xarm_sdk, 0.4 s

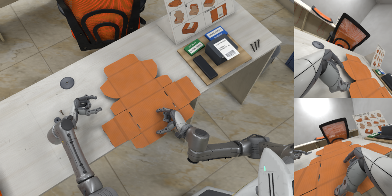R 578 46 19, 49 60 -63, 82 -56 12, 58, tips 10 0 134, 16 101 136, 7 47 80, -11 44 71. L 787 257 66, -13 -93 -35, -99 10 10, 31, tips 13 -18 134, 16 -83 135, 7 -47 81, -11 -44 72. Base. Camera 120 372 1302, 41 -24 -88, -52 -86 -1
right.set_servo_cartesian([577.9, 46.2, 18.9, 169.6, -50.0, 64.0])
right.set_gripper_position(474)
right.move_thumb(10.3, -0.1, 134.0)
right.move_index(16.1, 101.2, 135.7)
right.move_middle(6.7, 46.7, 80.0)
right.move_ring(-10.9, 43.8, 71.4)
left.set_servo_cartesian([786.9, 256.6, 65.6, 163.5, -68.6, -80.4])
left.set_gripper_position(257)
left.move_thumb(13.2, -17.7, 134.3)
left.move_index(16.2, -83.4, 135.4)
left.move_middle(6.6, -47.2, 80.6)
left.move_ring(-10.8, -43.7, 71.6)
base.move(0.0, 0.0, 0.0)

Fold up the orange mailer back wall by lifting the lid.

right.set_servo_cartesian([574.0, 45.8, 14.2, 142.7, -55.3, 85.9])
right.set_gripper_position(471)
right.move_thumb(10.2, 0.6, 134.0)
right.move_index(16.1, 101.4, 135.7)
right.move_ring(-10.2, 43.3, 71.3)
left.set_servo_cartesian([811.6, 247.9, 62.1, 143.2, -79.8, -59.3])
left.move_thumb(13.2, -17.7, 134.7)
left.move_index(16.1, -83.0, 135.6)
left.move_middle(6.6, -47.3, 80.6)
left.move_ring(-10.1, -43.1, 71.7)
